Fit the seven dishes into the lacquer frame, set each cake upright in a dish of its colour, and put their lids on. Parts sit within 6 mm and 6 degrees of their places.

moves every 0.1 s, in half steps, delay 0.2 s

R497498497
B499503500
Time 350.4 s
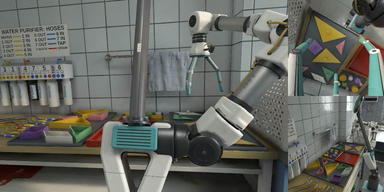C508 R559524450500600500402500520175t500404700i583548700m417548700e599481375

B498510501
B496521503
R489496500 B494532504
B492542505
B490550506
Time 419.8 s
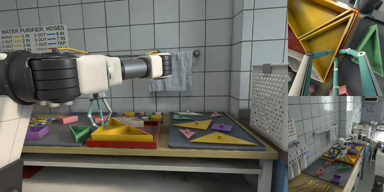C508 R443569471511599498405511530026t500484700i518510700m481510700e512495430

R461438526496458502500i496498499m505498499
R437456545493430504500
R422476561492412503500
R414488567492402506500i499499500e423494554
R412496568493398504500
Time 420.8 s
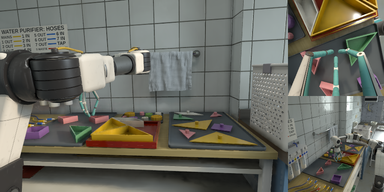C508 R418557491507600498424504435019t500484700i514508700m486508699e486490447

R410498569497396506500
R410498569497396506500
R411498567500396506500
R412498568500394506500
R414498567500394506500
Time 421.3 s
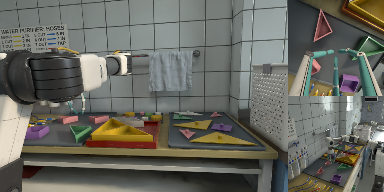C508 R400557507504600498489498401019t500484700i514508700m486508699e465491454

R417502564502400504500
R424510557502410504500
R437518545503428503500
R457528531503450503500
R476526516503470503500
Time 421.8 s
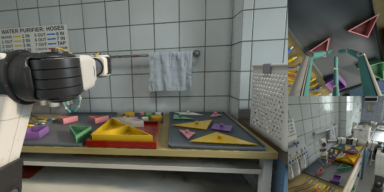C508 R383558521501600499557498418019t500484700i514508700m486508699e441493457

R490518507
hold
hold
hold
hold
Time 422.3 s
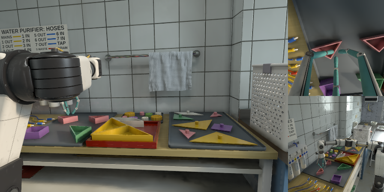C508 R379562525500600500571500429019t500484700i514508700m486508699e437495456

R498506496
R498518496
R498534496
R499544499
R499542499
R499532499
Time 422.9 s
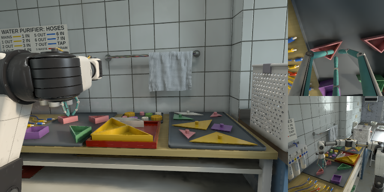C508 R379566525500600500570500429019t500484700i514508700m486508699e437497457

R498518496
R498508496
hold
hold
hold
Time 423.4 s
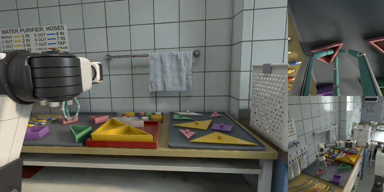C508 R379572525500600500570500429019t500484700i514508700m486508699e438500457

Rt500506500i495498500m504498500
hold
Rt500506500i495497500m504498500
Rt500506500i495497500m504498500
Rt500501499m504498500
Ri495496499m500499500
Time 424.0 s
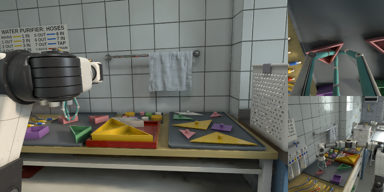C508 R379572525500600500570500429007t500491700i508506700m491506700e438500457

Rt500503499i497498499m501499499
Rt500515495i486491493m514492494
Rt500525490i473484485m528484486
Rt500531485i464477477m535478479
R497492497m532478480
R499484499i467477479m531478481
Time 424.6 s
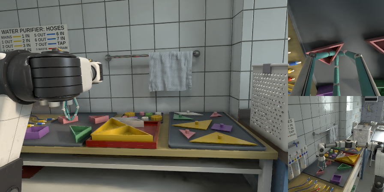C508 R379572525500600500570500429000t500494699i504505699m496505698e438500457

R497466497i467476479
R497446497
R508430491
R528422482
R557432472500502500500
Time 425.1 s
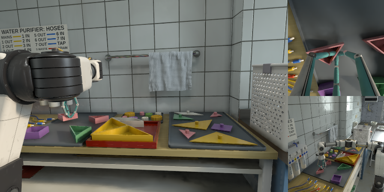C508 R379565524500600500570500429000t500494699i503505699m496505698e438496457

R584452458i468475479
R604472450500504500500
R615486444499504499500
R620494441499506499500
R622496439
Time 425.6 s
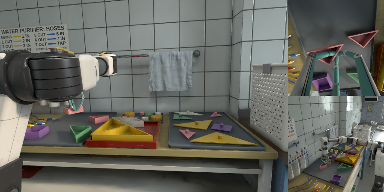C508 R396555516500600501569501428000t500494699i503505699m496505698e461491455

R619498439499506501500
R619498439
R619498439499504499500t500530486i469474479m530477481
R620498441499504499500
R617496441499506499500
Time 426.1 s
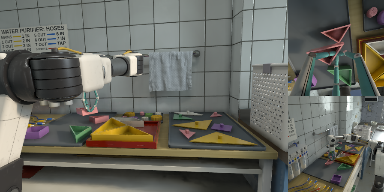C508 R422555504499600501566501425000t500493699i503505698m496504698e490492446

R619496442
R617496441499504499500
R620498441499504499500
R619498439499506499500
R620498441
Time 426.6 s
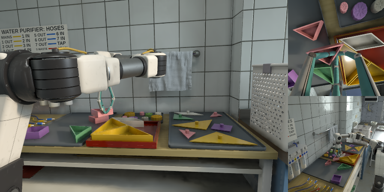C508 R447555491500600501564500423000t500493699i504504698m496504698e512494431

R617496441500504500500i470473480m529477482e581504403
R619496442500504500500e574504402
R612496444500506500500e566504402
R601496450e553508412
R581498459e541504426
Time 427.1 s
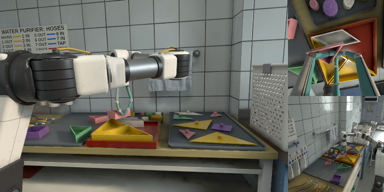C508 R473556479500600501561501421000t500493699i504504699m496504698e528495410

R559504468499502499500
R536506479
hold
R504502496
hold
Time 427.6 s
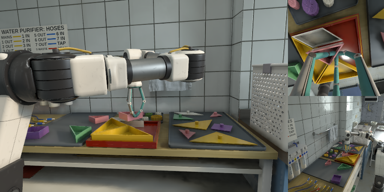C508 R485557472500600500560500420000t500493699i504504699m496504698e534496399

hold
Ri471473480m528477482
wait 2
R497506500
R497514500501498501500
R497528500t501531485i471472480m527478483
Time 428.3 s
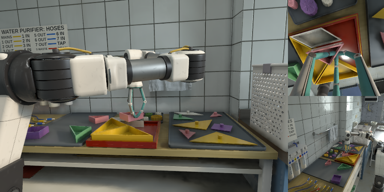C508 R485557472500600500560500420000t500493699i504504699m496504698e534496399

R497536500
R499540499
R497540500
R497536497
R497528497
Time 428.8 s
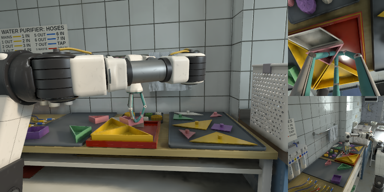C508 R485565473500600500560500420000t500493699i504504699m496504698e534499399

R497516497
hold
Rt501531485i472472480m526478484
hold
hold
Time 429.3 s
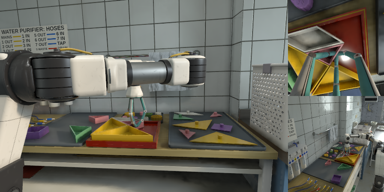C508 R485569473500600500560500420000t500493699i504504699m495504698e534500398

R499498499t500516493i485486492m513488493
Rt500501500i500500501m501500500
Rt500499500i501501500m499501500
Rt500499500m499501500
Rt500499499i501500499m499500499
Rt500498499i502501499m498501499
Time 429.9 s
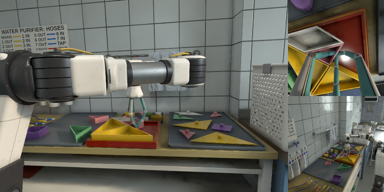C508 R485569473500600500560501420005t500490699i506506699m493506699e534500398

Rt500494500i508503500m494502500
Rm494502501
Rt500497501i505501501
hold
R496492499
R496484499m499500501
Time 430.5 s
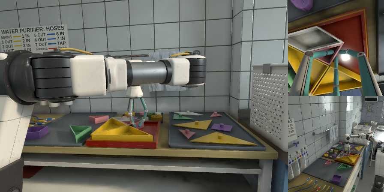C508 R485569473500600500560501420018t500484699i514508699m487508699e534500398

R496468499
R499448499
R482436496500494500500
R450438497500488500500
R414452495499480499500
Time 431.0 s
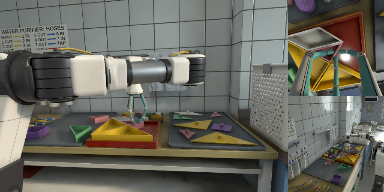C508 R485562473500600501561501421019t500484700i514508699m486508700e534498399

R388472495499476499500e469482559
R373488494499472499500e461490570
R367494495500470500500e455494573
R365498493500468500500e445494578
R365496493500468500500
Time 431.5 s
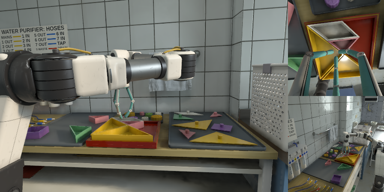C508 R463557472500600500574500433019t500484700i514508699m486508700e527495412

R364496492500468500500
R364498492500470500500
R365498493501470501500
R365498493500470503500
R365498493499470501500
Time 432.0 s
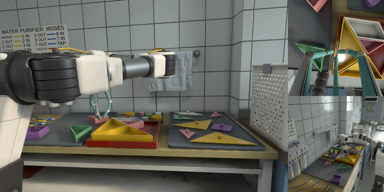C508 R435556472501600500587500451019t500484700i514508699m486508700e512494430

R365498493500470500500
R365498493500470500500
R365498493501468501500e397494556
R365498493501468501500e391492551
R365498493501468501500e388494545
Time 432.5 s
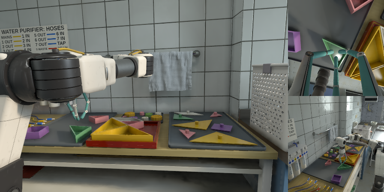C508 R407556472500600500596499472019t500484700i514508699m486508700e490493446

R365498493500470500500e385496539
R365500493500470500500
R374506493501472501500
R388514493501474501500
R415522493501480501500
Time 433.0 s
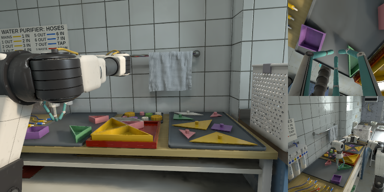C508 R379557471501600500600499494019t500484700i514508699m486508700e465492455

R445528497
R470526499501494501500
R487518499
hold
hold
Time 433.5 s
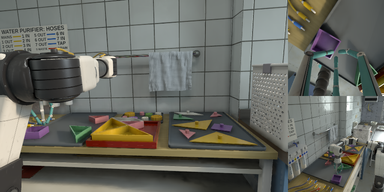C508 R367562471500600500600500503019t500484700i514508699m486508700e455494456

hold
R499508499
R499518499
R497534497
R497544497
